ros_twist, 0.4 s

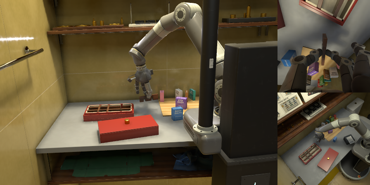R 586 271 115, 12 -19 -97, 97 24 7, 4, tips 0 -15 175, 30 95 176, 0 13 178, -30 98 176. Camera -865 492 606, 95 -11 -31, -13 -99 -4

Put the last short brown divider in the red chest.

twist: {linear: {x: -0.003, y: 0.064, z: 0.011}, angular: {x: 0.00, y: 0.00, z: -0.73}}
gripper: {position: 0.000}
thumb: {thumb_x: 0.000, thumb_y: 0.000, thumb_z: 0.000}
index: {index_x: 0.000, index_y: 0.000, index_z: 0.000}
middle: {middle_x: 0.000, middle_y: 0.000, middle_z: 0.000}
ring: {ring_x: 0.000, ring_y: 0.000, ring_z: 0.000}
